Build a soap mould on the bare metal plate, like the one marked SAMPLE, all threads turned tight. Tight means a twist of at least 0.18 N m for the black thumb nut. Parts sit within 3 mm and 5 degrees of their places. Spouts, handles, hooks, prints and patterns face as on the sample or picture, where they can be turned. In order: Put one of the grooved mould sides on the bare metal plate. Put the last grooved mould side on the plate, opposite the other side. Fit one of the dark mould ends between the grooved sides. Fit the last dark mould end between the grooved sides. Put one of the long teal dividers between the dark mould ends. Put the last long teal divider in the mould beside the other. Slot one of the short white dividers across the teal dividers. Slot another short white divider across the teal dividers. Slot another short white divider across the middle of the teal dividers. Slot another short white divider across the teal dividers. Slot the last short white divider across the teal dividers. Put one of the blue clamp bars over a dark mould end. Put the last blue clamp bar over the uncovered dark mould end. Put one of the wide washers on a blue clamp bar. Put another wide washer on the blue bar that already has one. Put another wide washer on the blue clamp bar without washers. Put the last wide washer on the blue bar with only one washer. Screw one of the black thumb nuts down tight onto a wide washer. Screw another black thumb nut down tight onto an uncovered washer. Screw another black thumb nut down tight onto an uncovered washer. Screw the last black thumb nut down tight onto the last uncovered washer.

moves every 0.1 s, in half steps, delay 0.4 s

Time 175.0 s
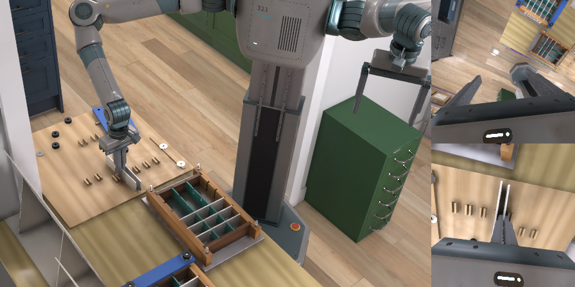C541 R441859624501600500424501435003e411741686 L621722542500600500404500529128e685668598

R509392496500496500500
R540382482500472500500
R577392461502442501500e504462452
R614422441502420501500e518478404
R635448425502408501500e531486368
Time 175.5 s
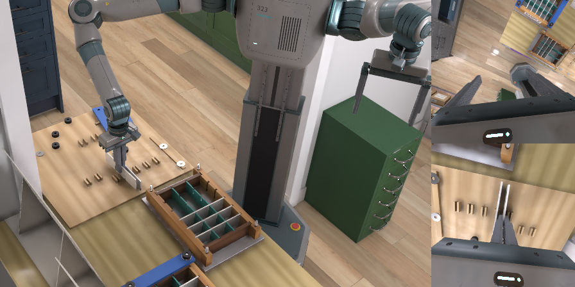C541 R441856624501600500424500435003e410739687 L621722542500600500404500529128e685668598

R647472420500406500500e545496353
R651484418500404500500
R653494421500404500500
R653500421498404499500
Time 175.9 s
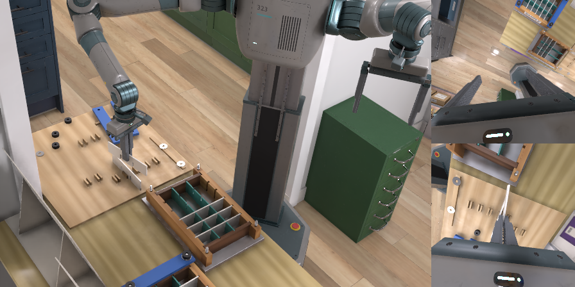C541 R448839620500600500437500422003e410733684 L621721543500600500404500529128e685668598

R651508420498406499500
R648516423498408499500e601514359
R632530430498414499500e604522375
R612542442498426499500e594528399
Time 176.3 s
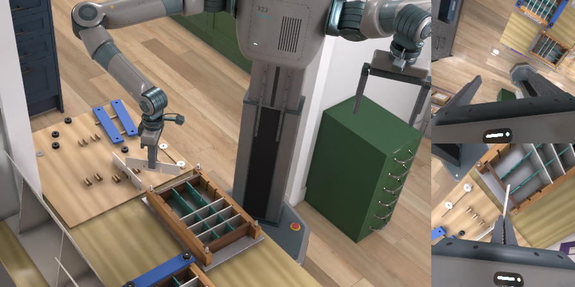C541 R474834606500600501490501400003e418733660 L621722542500600500404500529128e684668598

R575548462498450499500e571530432
R543544481498472499500e544530463
R517530494
hold
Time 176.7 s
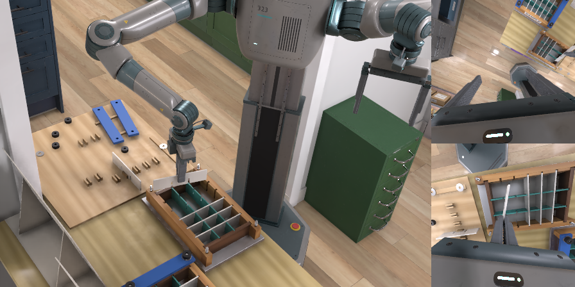C541 R494836594500600501535501406003e433735637 L621722542500600500404500529128e685668598

hold
hold
hold
hold
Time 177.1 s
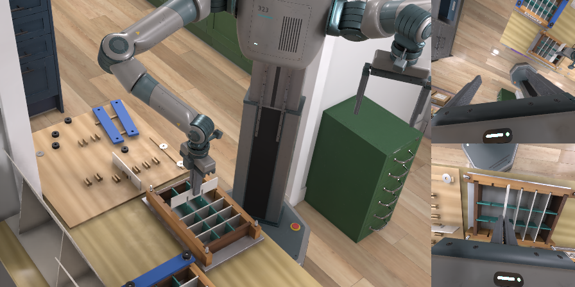C541 R507844588499600500560501420003e442740629 L621722542500600500404500529128e685668598

hold
R497498505
R495498504
hold
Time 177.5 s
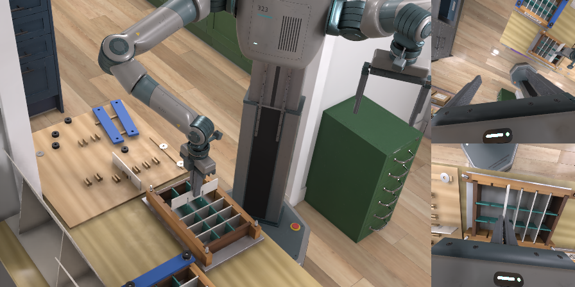C541 R507845588500600500560500420003e442740629 L621722542500600500404500529128e685668598

hold
hold
hold
R501500503498500499500
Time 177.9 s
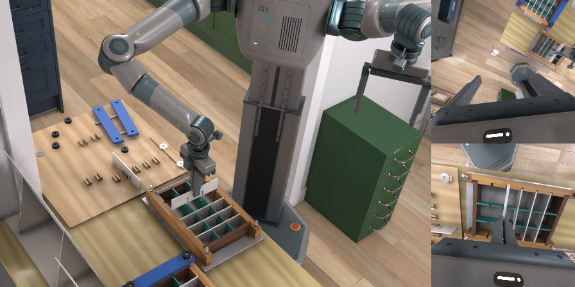C541 R507845588500600500560500420003e442740629 L621722542500600500404500529128e685668598

hold
R501504503
R501504503500500500500
R501506503502500501500
R499508502
R499508502
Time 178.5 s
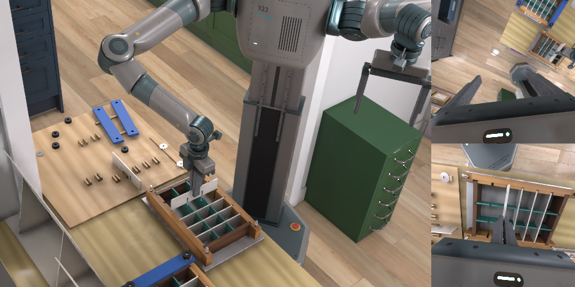C541 R507845588500600500560500420003e442740629 L621722542500600500404500529128e685668598

R498508503
hold
hold
hold
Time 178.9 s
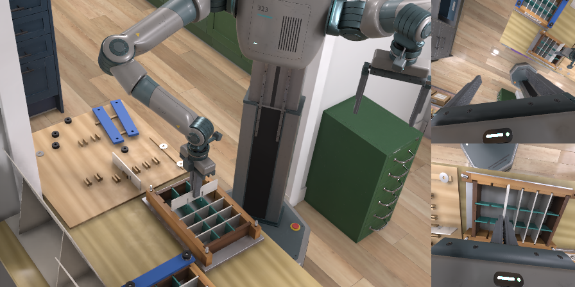C541 R507846588500600500560500420003e442741629 L621722542500600500404500529128e685668598

R499498502
hold
hold
R499510502
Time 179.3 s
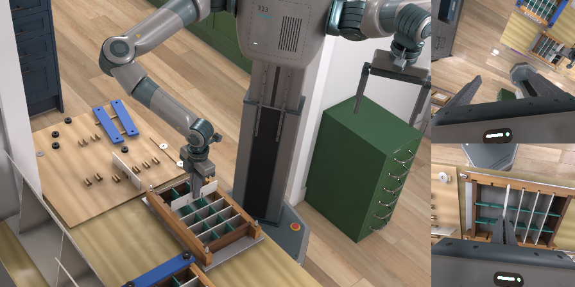C541 R507847588500600500560500420003e443742629 L621722542500600500404500529128e685668598

R501522503
R501534503
R501540503
R498542503
R498538503
R498530503
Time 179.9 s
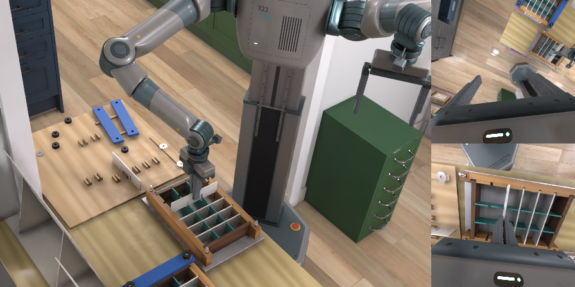C541 R507849588500600500560501420003e443743629 L621722542500600500404500529128e685668598

R501522503
hold
hold
R499500502
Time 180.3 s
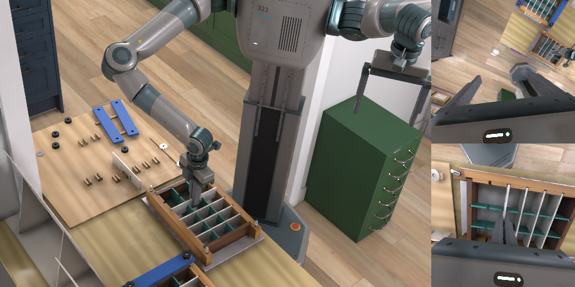C541 R507856588500600501560501420003e444747629 L621722542500600500404500529128e685668598

hold
hold
R499500502500500500513
hold
hold
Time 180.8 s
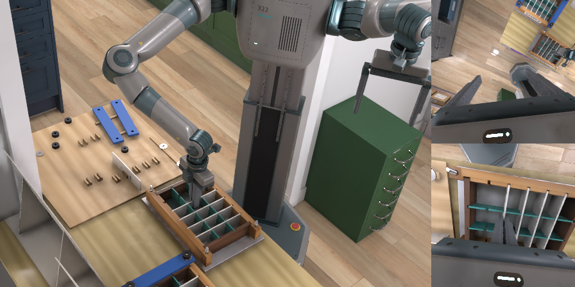C541 R507858588500600500560500420003e445749629 L621722542500600500404500529128e685668598

hold
R498488503
R498470503
R494444506
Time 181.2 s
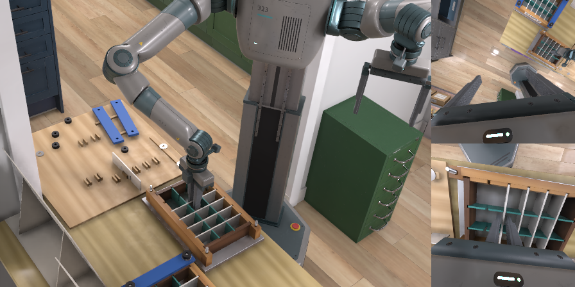C541 R507858588500600501560501420016e445749629 L621722542500600500404500529128e685668598

R484416512e472444509
R462410527500516500503e455438527
R429424547500542500500
R403448565500568500500
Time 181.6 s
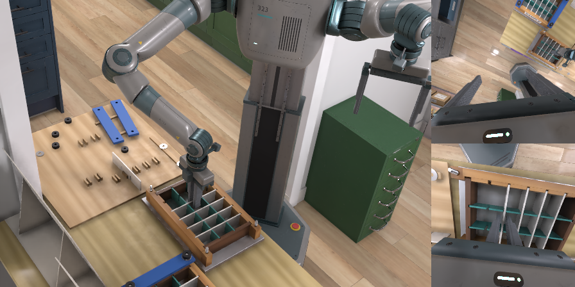C541 R507856588500600501560501420016e444748629 L621722542500600500404500529128e685668598

R386468575500584500500
R379480579500590500500
R379488579500592500500
R379494579500592500500e430494623
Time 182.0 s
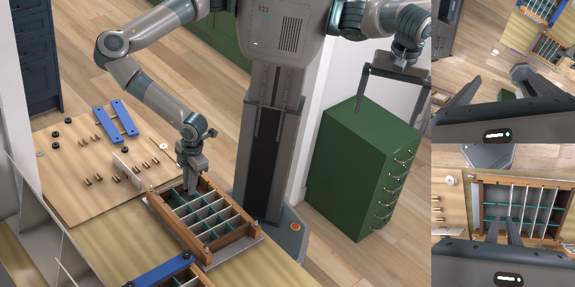C541 R502844591500600500554500416019e438740633 L621722542500600500404500529128e685668598

R380498581500592500500e437492627
R380502581500592500500e444488627
R380508581500592500500
R382516578502592501500
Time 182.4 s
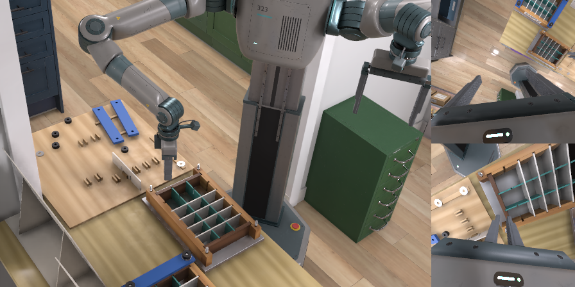C541 R481840604500600500503500400019e423738651 L621722542500600500404500529128e685668598

R385524577502590501500
R402534564502576501500
R432542546500552500500
R462538527500528500500
